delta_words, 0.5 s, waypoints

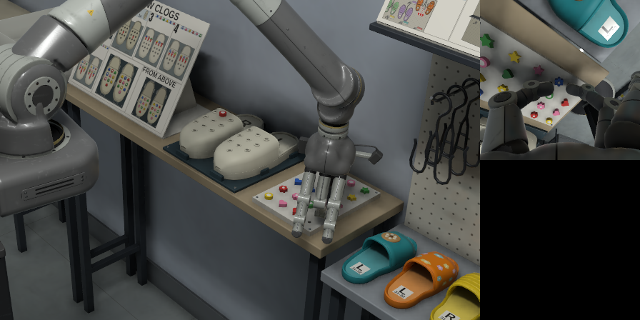R 209 921 1396, 0 100 0, -29 0 -96, 20, tips 0 -23 158, 30 125 157, 0 20 160, -30 124 157. Camera 941, 2 50 86, 100 -4 0

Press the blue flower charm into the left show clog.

R down 10 away 2 tipaway 0 close 1t500499500i500500500m500500500r500499500
